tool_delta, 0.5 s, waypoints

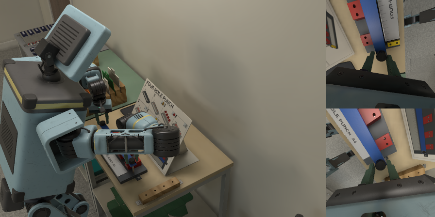R -189 1174 1193, 0 100 -1, 96 0 29, 34. L -356 1174 1473, 0 100 0, -100 0 -8, 34. Base. Camera 1280, -2 60 80, 100 4 0

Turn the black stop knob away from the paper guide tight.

R500500500500500489466 L500500500500500489466 B500500500
